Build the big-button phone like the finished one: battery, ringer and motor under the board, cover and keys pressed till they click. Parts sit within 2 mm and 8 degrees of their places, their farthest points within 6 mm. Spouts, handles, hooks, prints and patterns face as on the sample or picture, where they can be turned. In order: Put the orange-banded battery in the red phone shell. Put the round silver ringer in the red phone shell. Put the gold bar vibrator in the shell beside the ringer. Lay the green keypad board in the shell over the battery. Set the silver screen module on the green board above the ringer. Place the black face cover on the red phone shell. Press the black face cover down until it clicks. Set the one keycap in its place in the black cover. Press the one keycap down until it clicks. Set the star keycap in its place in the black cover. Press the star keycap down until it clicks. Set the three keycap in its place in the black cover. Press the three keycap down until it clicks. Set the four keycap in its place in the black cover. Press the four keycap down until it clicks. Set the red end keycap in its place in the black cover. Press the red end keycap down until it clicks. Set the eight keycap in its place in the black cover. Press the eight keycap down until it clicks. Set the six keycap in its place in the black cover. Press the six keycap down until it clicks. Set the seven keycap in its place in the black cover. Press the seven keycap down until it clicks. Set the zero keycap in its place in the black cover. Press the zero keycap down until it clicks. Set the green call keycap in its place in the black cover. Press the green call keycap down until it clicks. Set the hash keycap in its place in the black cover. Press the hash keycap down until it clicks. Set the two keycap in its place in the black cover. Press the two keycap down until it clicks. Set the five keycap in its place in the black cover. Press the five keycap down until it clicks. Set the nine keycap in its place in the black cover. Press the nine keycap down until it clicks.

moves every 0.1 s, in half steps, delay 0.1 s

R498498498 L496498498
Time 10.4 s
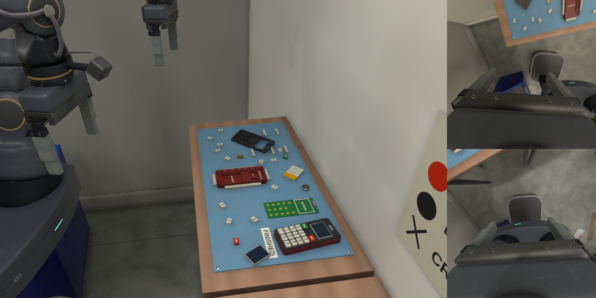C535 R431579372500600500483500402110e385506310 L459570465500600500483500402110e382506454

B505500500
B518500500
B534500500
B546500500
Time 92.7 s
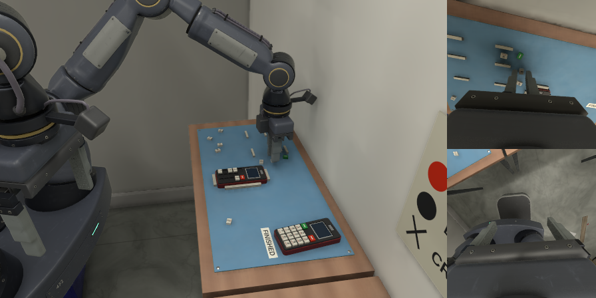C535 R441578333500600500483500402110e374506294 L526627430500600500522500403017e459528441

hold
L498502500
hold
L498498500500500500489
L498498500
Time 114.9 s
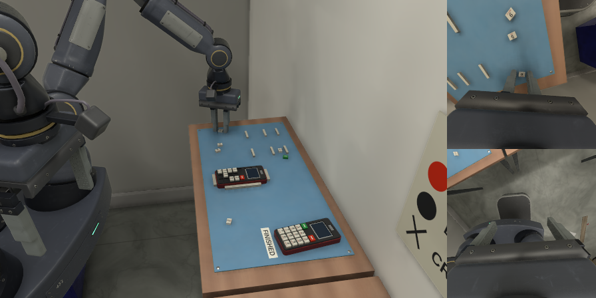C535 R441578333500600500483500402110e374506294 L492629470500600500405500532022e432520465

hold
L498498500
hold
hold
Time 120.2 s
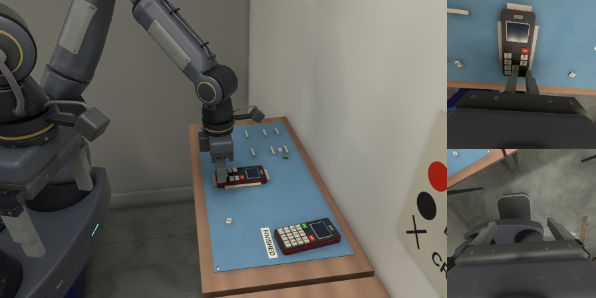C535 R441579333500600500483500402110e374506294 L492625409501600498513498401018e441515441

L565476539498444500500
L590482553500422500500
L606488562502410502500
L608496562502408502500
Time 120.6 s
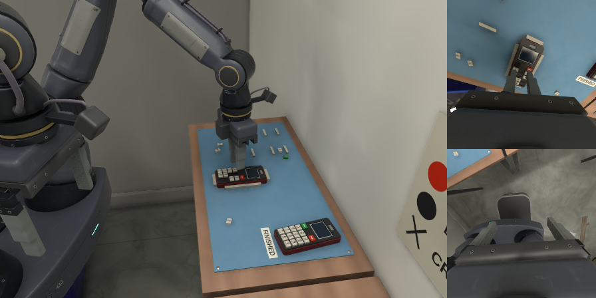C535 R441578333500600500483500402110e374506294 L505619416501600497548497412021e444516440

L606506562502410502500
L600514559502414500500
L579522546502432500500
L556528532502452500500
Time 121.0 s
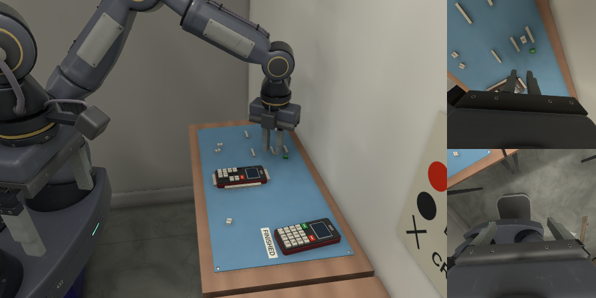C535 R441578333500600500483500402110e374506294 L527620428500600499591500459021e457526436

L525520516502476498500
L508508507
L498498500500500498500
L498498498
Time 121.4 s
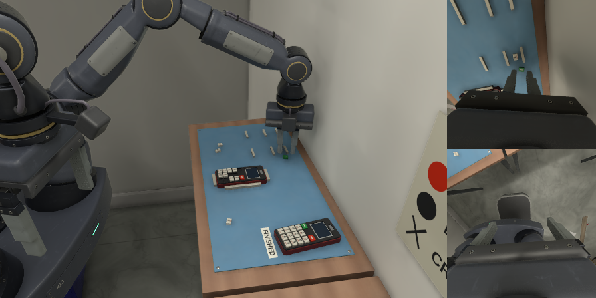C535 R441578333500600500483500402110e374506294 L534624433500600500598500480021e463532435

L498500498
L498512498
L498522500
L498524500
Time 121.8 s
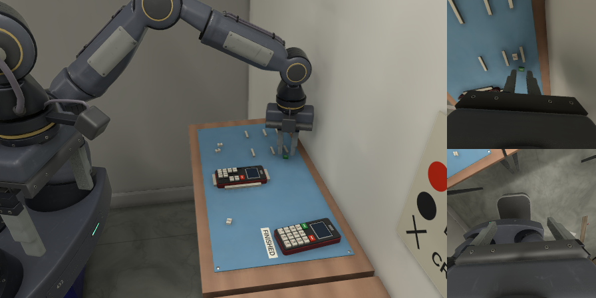C535 R441578333500600500483500402110e374506294 L534626433500600500598500480021e464532435

L498516500
L498508500
hold
hold
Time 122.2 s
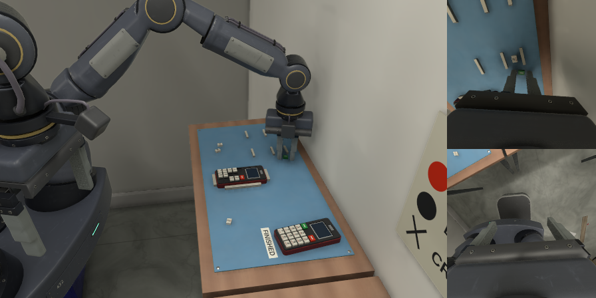C535 R441578333500600500483500402110e374506294 L534629433500600500598500480021e465534435

L498498500500500500487
hold
hold
hold
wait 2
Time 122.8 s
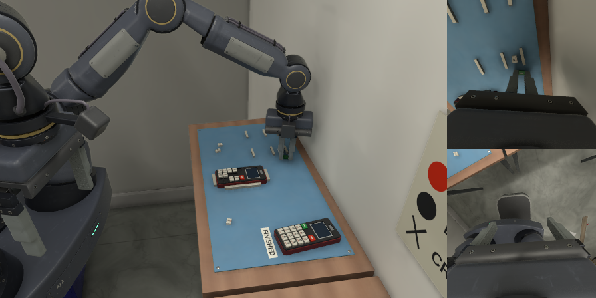C535 R441578333500600500483500402110e374506294 L534629433500600500598500480013e465534435

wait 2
L498474500
L494450498500502500500
L477450490500522500500e473470512
L455468479500548500500
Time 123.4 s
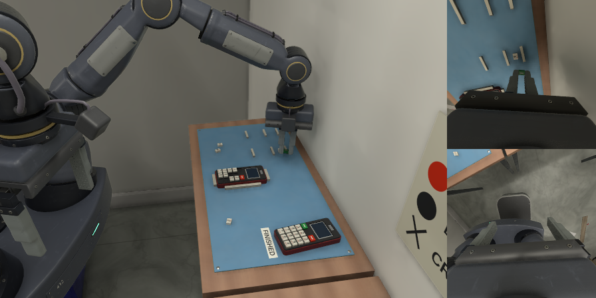C535 R441578333500600500483500402110e374506294 L534623433500600500598500478013e463532435

L426480467500580500500
L407486455500602500500
L397496452500612500500
L395506450500614500500
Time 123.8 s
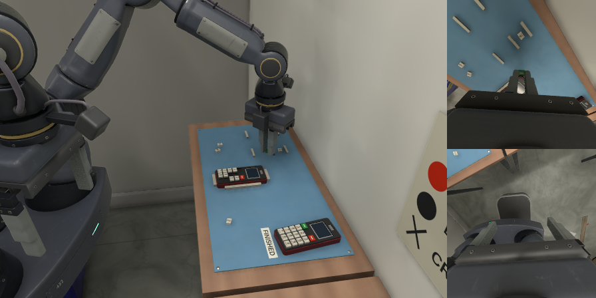C535 R441578333500600500483500402110e374506294 L519619425501600500568500427013e453522439

L413514460500596500500
L438518471500568502500
L467514486500536502500
L488506495
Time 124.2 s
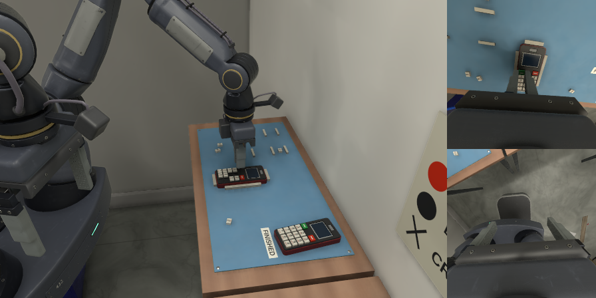C535 R441578333500600500483500402110e374506294 L503623418500600500514500401013e445517442

L498500500500502500500
hold
hold
L498504500
L498510500
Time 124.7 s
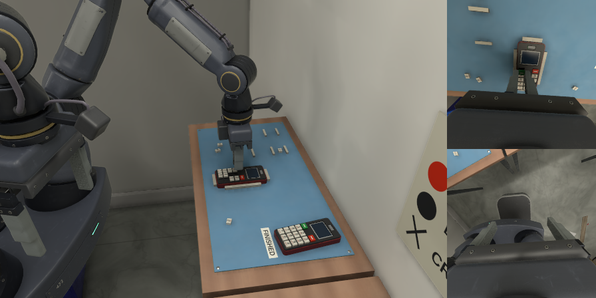C535 R441578333500600500483500402110e374506294 L502623417500600500511500401013e445517442

L498512500
L498510500500500500510
L498506500500500500505
hold
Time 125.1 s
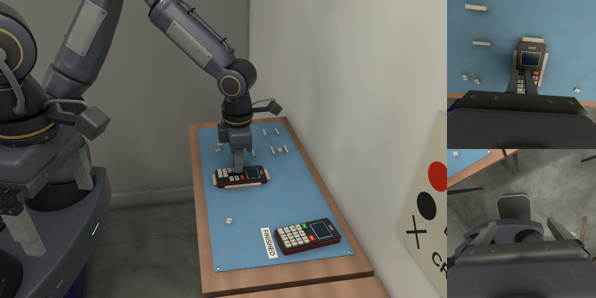C535 R441578333500600500483500402110e374506294 L502625417500600500512500401013e446518442

hold
hold
hold
hold
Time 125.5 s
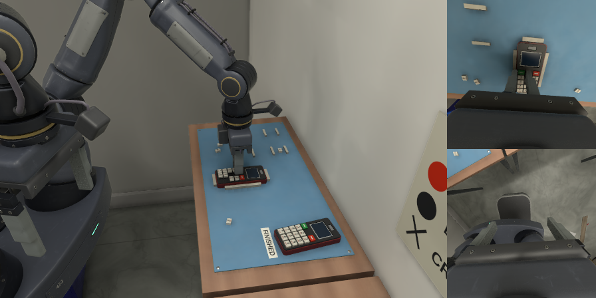C535 R441578333500600500483500402110e374506294 L502626417500600500512500401018e446518442

hold
L500492500
L500486502
L501488514504500500500
L502498524508500501500
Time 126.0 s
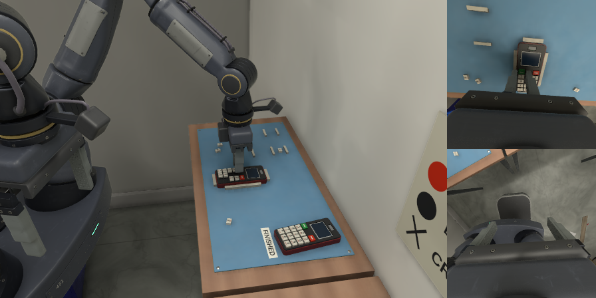C535 R441578333500600500483500402110e374506294 L503624418500600500512500401018e446517442

L503508520
L499516510
L498524502
L498534502
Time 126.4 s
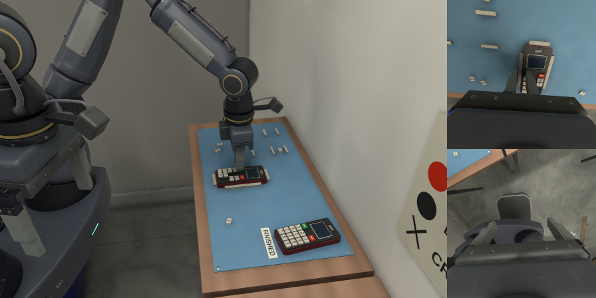C535 R441578333500600500483500402110e374506294 L503625421500600503512503401018e446518442

L498534502
hold
L498534504
hold
L496530504
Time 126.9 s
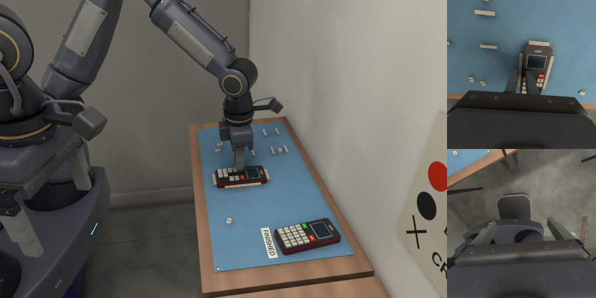C535 R440578333500600500483500402110e374506294 L503625421501600502511502401017e447518442

L496506504
L500482504504498502504
L515470515502500500500
L536466527500504498500
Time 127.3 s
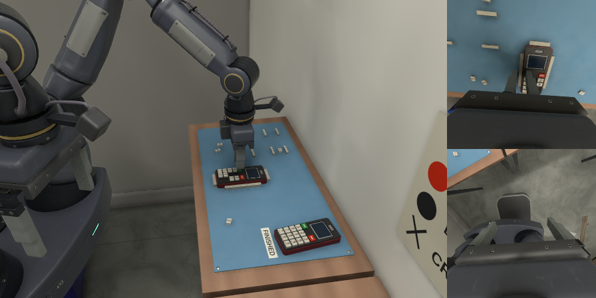C535 R441579333500600500483500402110e374506294 L504623421499600503512503401018e446518442

L559478546498506500500
L580488560498508500500
L591498567498508500500
L586506562496508498500
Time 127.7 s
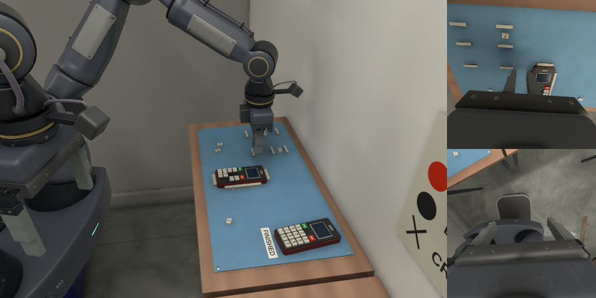C535 R441578333500600500483500402110e374506294 L518620431500600502507502400021e450521444

L570518553498506498500
L551528540498504498500
L527522520
hold
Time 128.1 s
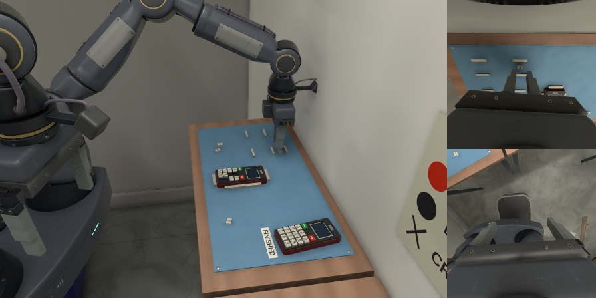C535 R441578333500600500483500402110e374506294 L531624441500600500503500400021e459531447

hold
hold
L498510500e506510506
L500522498
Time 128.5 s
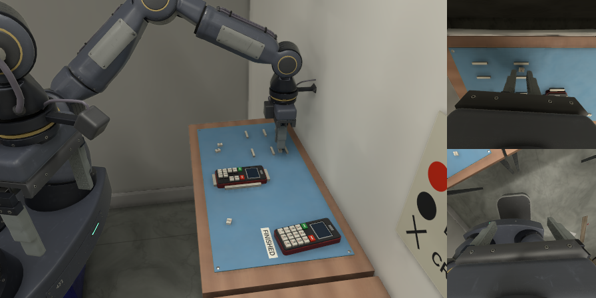C535 R441578333500600500483500402110e374506294 L532624442501600500503500400021e460532447

L498524498
L498516498
L498508500
hold
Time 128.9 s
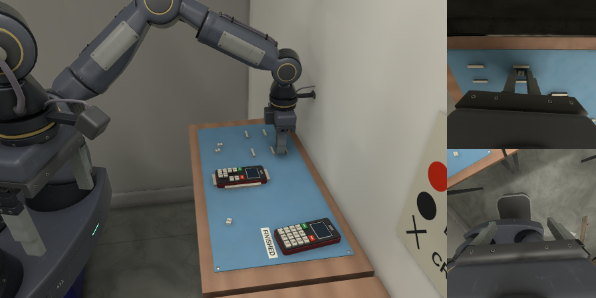C535 R441578333500600500483500402110e374506294 L532629442500600500503500400021e461534448

hold
L496498500500500500487
hold
hold
hold
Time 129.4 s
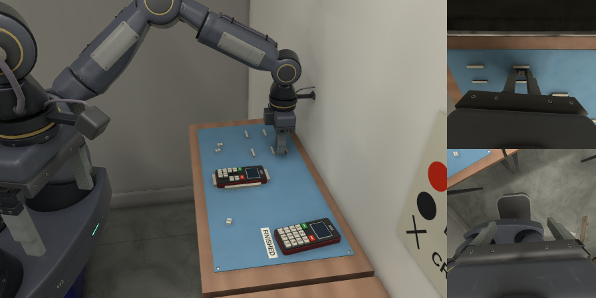C535 R441578333500600500483500402110e374506294 L532629442500600500503500400021e462535448

hold
hold
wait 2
L498474500
L498452498500502500500
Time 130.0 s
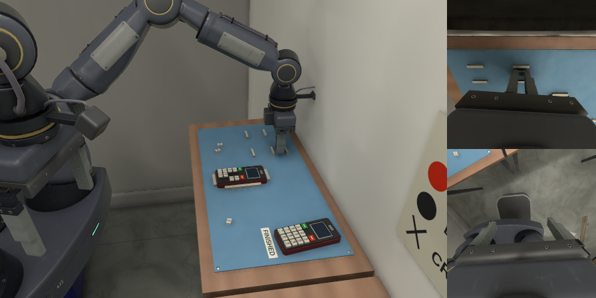C535 R441578333500600500483500402110e374506294 L532629442500600500503500400013e462535448

L494452496500510500500
L489474491500522500500
L481486485500540500500
L472490478500558500500
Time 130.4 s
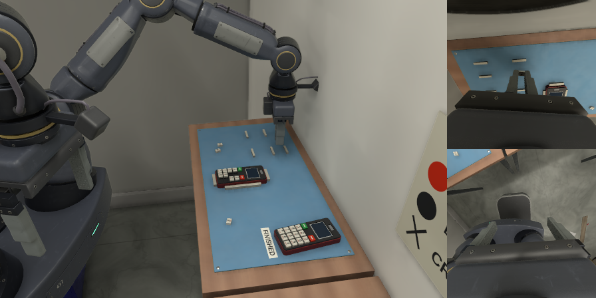C535 R441578333500600500483500402110e374506294 L530621440500600500492500400013e459531448

L462490469500580500500
L455490463500598500500
L451490458500608500500
L447490456500614500500
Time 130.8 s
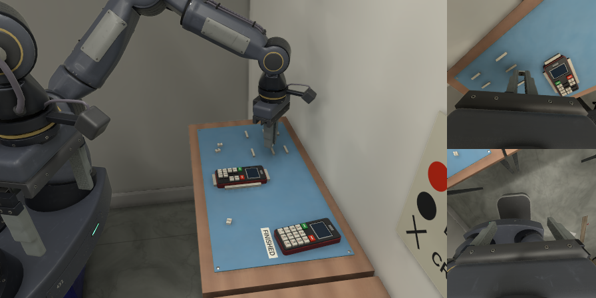C535 R441578333500600500483500402110e374506294 L523619434500600500437500422013e454528450

L447492456500614500500
L447494456500614500500
L449498458500614500500
L447502456500618500500e485496517
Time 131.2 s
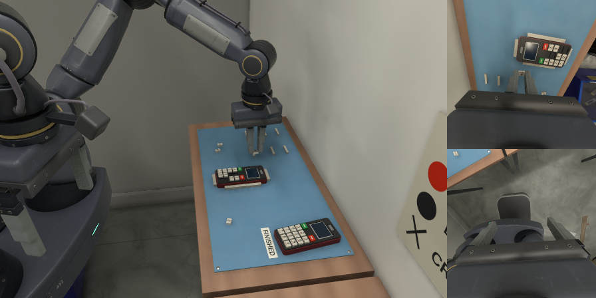C535 R441578333500600500483500402110e374506294 L512618425500600500400500492013e449524453

L447504456500616500500e489500517
L447506456500614500500
L449506458500612500500
L451506460500606500500
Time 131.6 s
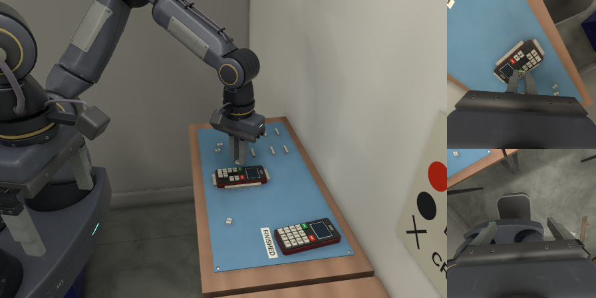C535 R441578333500600500483500402110e374506294 L502619416500600500426500568013e446523456

L456508465500592500500
L466508473500572500500
L477510482500550500500
L485512487500532502500
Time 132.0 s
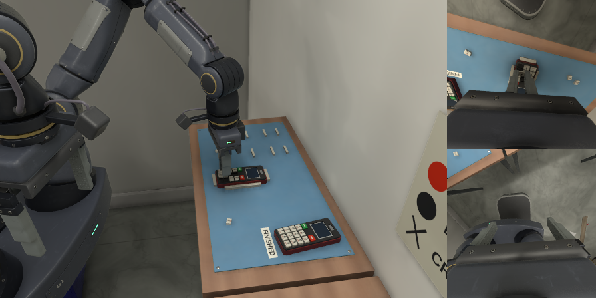C535 R441578333500600500483500402110e374506294 L494621409500600500479500598013e445523457

L492508493500514502500
hold
hold
L498504500
L498510500
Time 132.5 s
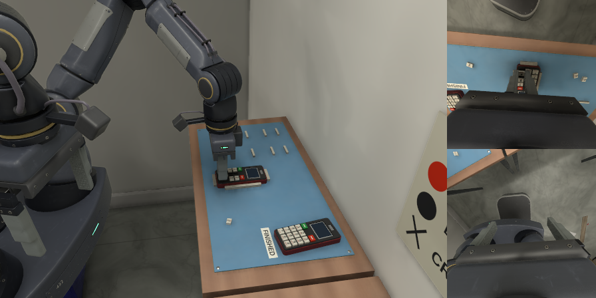C535 R441578333500600500483500402110e374506294 L493623408499600500488500599013e446525457

L498512500
L498508500500500498510
L498504500500500498505
hold
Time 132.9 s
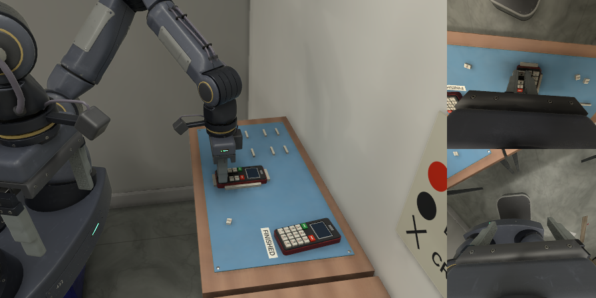C535 R441578333500600500483500402110e374506294 L493625408499600500488500599013e447525457

hold
hold
hold
hold
